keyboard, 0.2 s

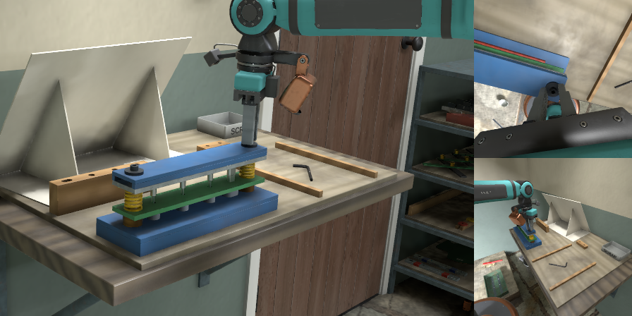R 47 347 1281, 0 100 0, 22 0 97, 21. Base. Camera 493, 2 29 96, 100 -7 0

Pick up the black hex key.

> r4 z7
